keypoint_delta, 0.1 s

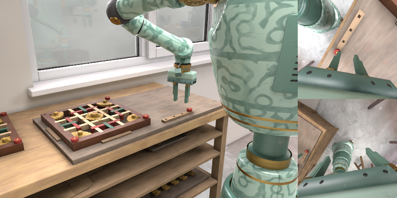R 540 133 1033, 0 100 0, 100 0 -2, 110. L 133 356 1023, -1 100 0, -86 -1 52, 39. Base. Camera 438, 0 33 94, 100 1 0

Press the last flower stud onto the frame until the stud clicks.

R500500500 L530507491500501498502501502 B500500500
